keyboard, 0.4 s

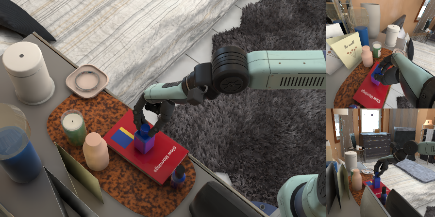R 12 818 416, -26 85 -45, -87 -1 49, 12, tips 21 35 125, 22 65 124, 4 59 122, -10 40 65, -21 39 60. Camera 931, 5 87 50, 100 -6 0

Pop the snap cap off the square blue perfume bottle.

> r6 k1 j1 x12 thumb 3 10 -2 middle 1 2 -1
